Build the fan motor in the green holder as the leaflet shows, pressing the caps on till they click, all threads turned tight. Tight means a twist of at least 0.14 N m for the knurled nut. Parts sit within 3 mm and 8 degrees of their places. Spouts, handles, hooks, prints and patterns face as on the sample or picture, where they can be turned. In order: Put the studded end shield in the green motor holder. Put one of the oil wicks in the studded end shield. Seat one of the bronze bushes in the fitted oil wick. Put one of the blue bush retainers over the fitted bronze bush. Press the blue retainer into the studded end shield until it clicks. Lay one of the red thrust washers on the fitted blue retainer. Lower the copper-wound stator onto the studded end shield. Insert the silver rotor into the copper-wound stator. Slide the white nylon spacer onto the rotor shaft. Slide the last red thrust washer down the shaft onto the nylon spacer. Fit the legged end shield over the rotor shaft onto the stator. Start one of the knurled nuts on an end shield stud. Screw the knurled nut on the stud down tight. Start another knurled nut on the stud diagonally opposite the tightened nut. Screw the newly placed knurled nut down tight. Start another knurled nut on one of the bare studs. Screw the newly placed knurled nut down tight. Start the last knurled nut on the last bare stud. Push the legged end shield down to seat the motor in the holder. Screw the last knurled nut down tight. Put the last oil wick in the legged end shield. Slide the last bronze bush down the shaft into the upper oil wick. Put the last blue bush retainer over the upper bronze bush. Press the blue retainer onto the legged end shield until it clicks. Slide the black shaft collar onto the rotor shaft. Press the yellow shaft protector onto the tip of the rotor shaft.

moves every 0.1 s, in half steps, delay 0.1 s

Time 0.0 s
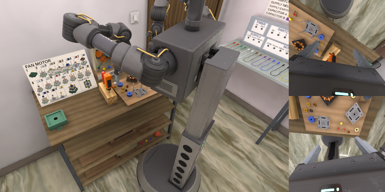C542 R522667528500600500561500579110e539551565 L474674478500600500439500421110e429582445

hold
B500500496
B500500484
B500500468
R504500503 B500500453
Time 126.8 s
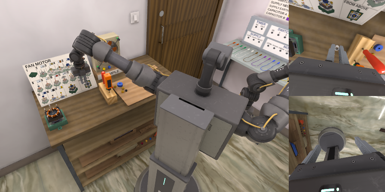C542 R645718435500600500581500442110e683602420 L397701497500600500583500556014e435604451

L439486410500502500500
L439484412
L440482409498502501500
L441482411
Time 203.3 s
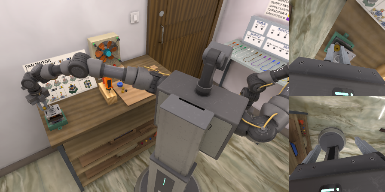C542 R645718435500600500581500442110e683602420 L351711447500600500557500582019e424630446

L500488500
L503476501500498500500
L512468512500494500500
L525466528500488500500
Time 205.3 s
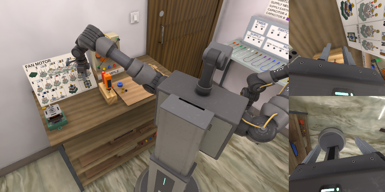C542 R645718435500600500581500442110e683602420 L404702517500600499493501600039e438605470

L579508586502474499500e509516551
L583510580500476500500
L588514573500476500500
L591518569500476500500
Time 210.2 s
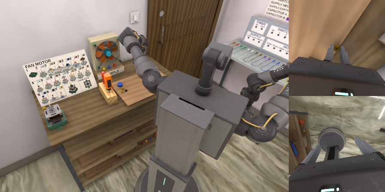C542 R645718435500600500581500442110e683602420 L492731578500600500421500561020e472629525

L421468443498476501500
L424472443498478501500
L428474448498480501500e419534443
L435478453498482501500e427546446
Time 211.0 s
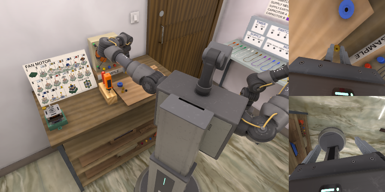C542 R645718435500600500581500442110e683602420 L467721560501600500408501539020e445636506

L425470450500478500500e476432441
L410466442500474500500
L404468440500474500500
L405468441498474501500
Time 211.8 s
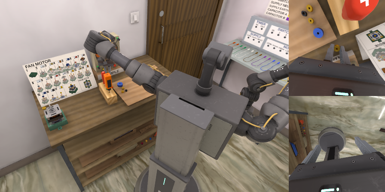C542 R645718435500600500581500442110e683602420 L433709539500600500400501507020e437616481

L421476423500474500500
L431482413498474501500
L442490403499476503500
L450496397498476501500
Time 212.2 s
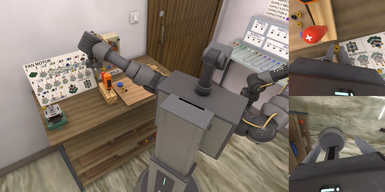C542 R645718435500600500581500442110e683602420 L415704521501600500401501486020e433611463

L454498396500474500500
L452498396500474500500
L453500398500474500500
L455500397498474501500
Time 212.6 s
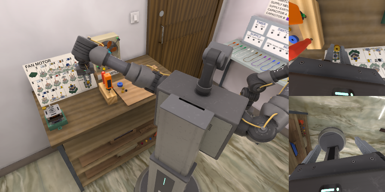C542 R645718435500600500581500442110e683602420 L406704502500600500405500470020e431610450

L452500396498474501500
L450498397500476500500
L450500397500476500500
L449502400498474501500e519474471
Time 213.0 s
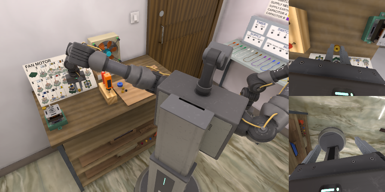C542 R645718435500600500581500442110e683602420 L395704478501600500413501451020e432611432

L450502402498474501500e532442511
L452498405498476501500e528446522
L453498407501478502500e514476506
L455502415501482502500e500502491
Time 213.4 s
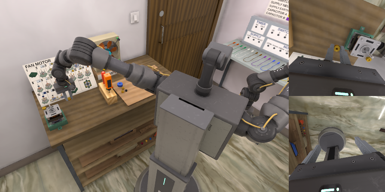C542 R645718435500600500581500442110e683602420 L385704460501600499422500438020e436603433

L459506424500488500500e493514486
L469510444500494500500
L482512467
L491512482
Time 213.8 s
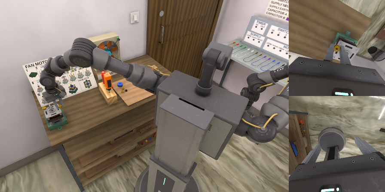C542 R645718435500600500581500442110e683602420 L377706445501600500428501430020e435605431

L497508493
L499506498
hold
hold
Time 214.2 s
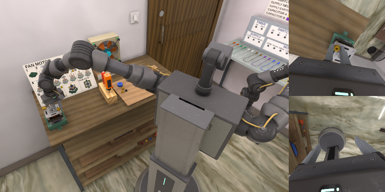C542 R645718435500600500581500442110e683602420 L376708442500600500428500430020e434607430

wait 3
L500500500
L499502503
L499504503
L500506500
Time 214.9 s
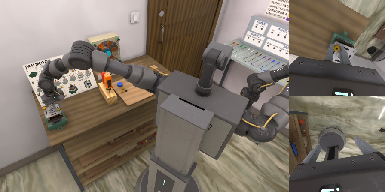C542 R645718435500600500581500442110e683602420 L376708443500600500428500430020e434607430

L500506500
L500504500
L500504500
L502504499
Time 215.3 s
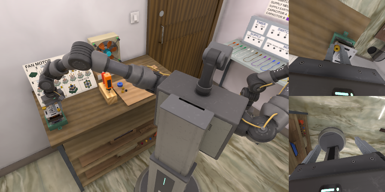C542 R645718435500600500581500442110e683602420 L376709443500600500428500430020e434608430

L502504499
L500506500
L500506500
hold
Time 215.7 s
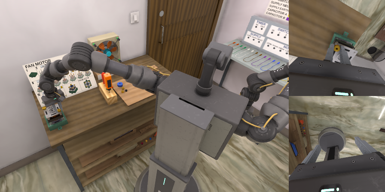C542 R645718435500600500581500442110e683602420 L376710443500600500428500430020e433608430

hold
L500502500500544500500
L500502500500590500500
L500502500500612500500
L500502500500612500500
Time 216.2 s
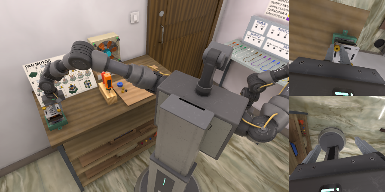C542 R645718435500600500581500442110e683602420 L376710443500600500411500455020e434607432

L500502500500614500500e503488539
L500502500500614500500
L500502500498612501500
L500502500498612501500
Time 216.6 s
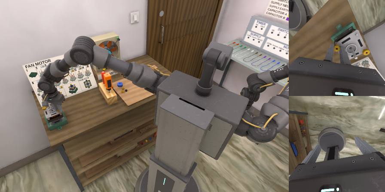C542 R645718435500600500581500442110e683602420 L376710443500600500406500534020e434605439

L500502500500614500500
L500502500500614500500
L500502500500612500500
L500502500500612500500
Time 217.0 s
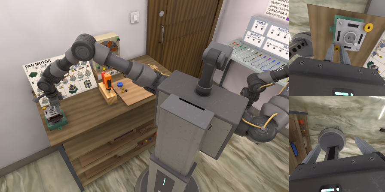C542 R645718435500600500581500442110e683602420 L376710443500600500460500592020e434605445

L500502500500614500500
L500502500500614500500
L502502499500612500500
L502502499500612500500
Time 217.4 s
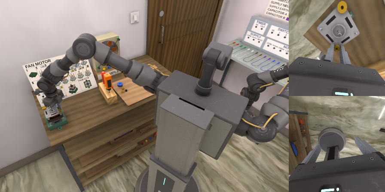C542 R645718435500600500581500442110e683602420 L376710443500600500540500592020e434605449

L502502499500612500500
L502502499500612500500
L502502499500614500500
L502502499500612500500
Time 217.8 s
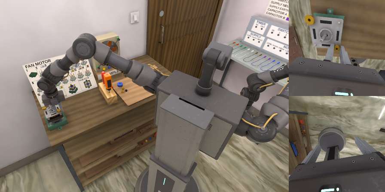C542 R645718435500600500581500442110e683602420 L376710443500600500594500535020e434605449

L500502500500614500500
L500502500500606500510
L500502500500568500509
hold
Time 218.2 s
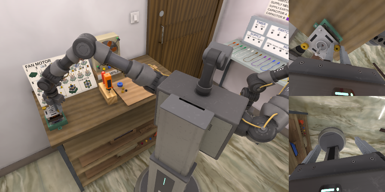C542 R645718435500600500581500442110e683602420 L376710443500600500590500457025e434605449

L500500500500504500500
L502500499500492500500e502498490
L501500497500454500500
L499498498500412500500
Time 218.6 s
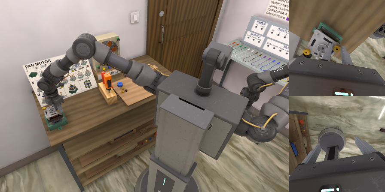C542 R645718435500600500581500442110e682602420 L376711443500600500587500451029e434605447

L500498500500390500500
L500500500500384500500
L500502500500386500500
L498500501500386500500
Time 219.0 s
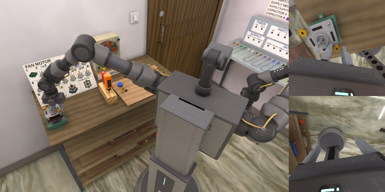C542 R645718435500600500581500442110e682602420 L376711443501600500599499517029e434605442

L500498500500386500500
L500498500498384501500
L500500500498384501500
L500500500500386500500
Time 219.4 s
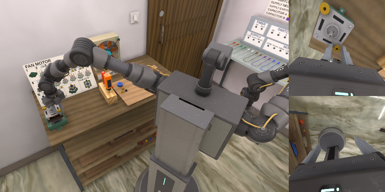C542 R645718435500600500581500442110e682602420 L376711443500600500554500584029e434606435

L500500500500386500500
L499500498500386500500
L500500500500384500500e496514478
L500500500500384500500e497508490
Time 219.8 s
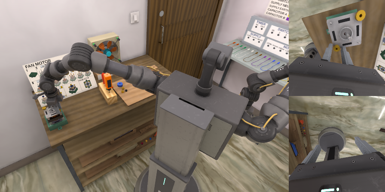C542 R645718435500600500581500442110e682602420 L376711443500600500465500594029e433610428

L502500499500384500500e499502498
L502500499500386500500e500500500
L500500500500386500500e500498500
L500500500500384500500e499500503
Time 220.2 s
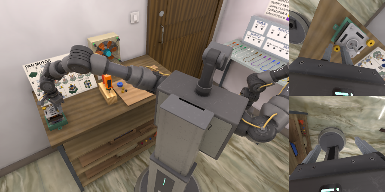C542 R645718435500600500581500442110e683602420 L376711443500600500407500538029e433610427

L500500500500384500500e501500502
L500500500500384500500e500500500
L500498500500386500500e500500500
L500500500500392500482e500500500
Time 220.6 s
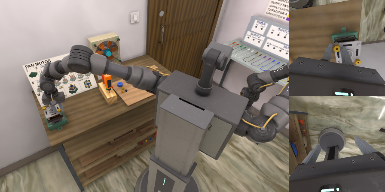C542 R645718435500600500581500442110e683602420 L376711443500600500410500457029e433610427

L500500500500428500500
L500500500500468500500
hold
hold
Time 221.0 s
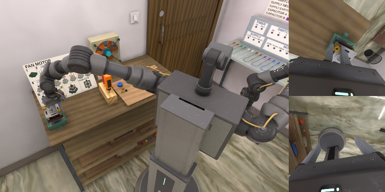C542 R645718435500600500581500442110e683602420 L376711443500600500436500423020e433611427

hold
hold
L500500500500546500500
L500500500500592500500e504482527
L500500500500614500500
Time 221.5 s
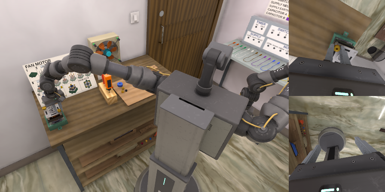C542 R645718435500600500581500442110e683602420 L376711443500600500421500439020e433610428

L500500500500612500500
L500500500500614500500
L500500500500614500500
L500500500500614500500
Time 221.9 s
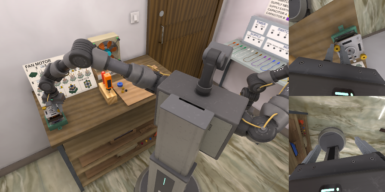C542 R645718435500600500581500442110e683602420 L376711443500600500403500525020e434606435

L500500500500614500500
L500500500500614500500e502494541
L500500500498614501500
L500500500498612501500
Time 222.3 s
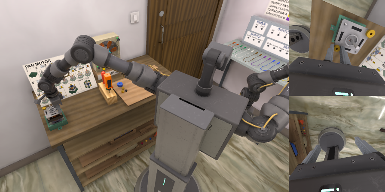C542 R645718435500600500581500442110e682602420 L376711443500600500453500588020e434605443

L500500500500612500500
L500500500500614500500
L500500500500614500500e499500512
L500500500500614500500
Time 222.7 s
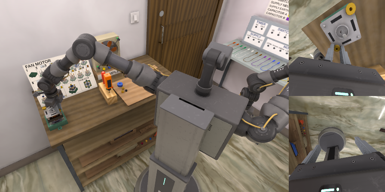C542 R645718435500600500581500442110e682602420 L376711443500600500522500598020e434605448

L500500500500614500500
L500500500500612500500
L500500500500614500500
L500500500500614500500
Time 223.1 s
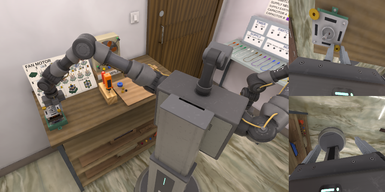C542 R645718435500600500581500442110e683602420 L376711443500600500591500542020e434605448

L500500500500614500500
L500500500500614500500
L500500500500608500510
L500500500500568500508
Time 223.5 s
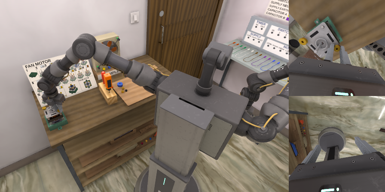C542 R645718435500600500581500442110e683602420 L376711443500600500596500472020e434605448

hold
L500500500500504500500
L502500499500492500500
L502500499500454500500
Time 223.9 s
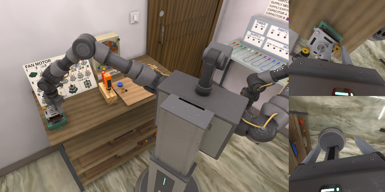C542 R645718435500600500581500442110e683602420 L376711443500600500589500454028e434605448

L500498500500412500500
L500498500500390500500
L500500500500386500500
L500500500500384500500
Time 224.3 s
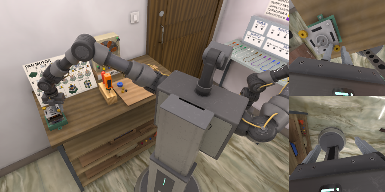C542 R645718435500600500581500442110e683602420 L376711443501600500599499513028e434605444

L500500500500386500500
L500498500500386500500
L500500500498386501500
L500500500498384501500
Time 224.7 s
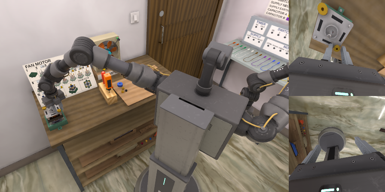C542 R645718435500600500581500442110e683602420 L376711443500600500558500582028e434605437

L500500500500384500500
L499500498500386500500
L500500500500386500500
L500500500500386500500
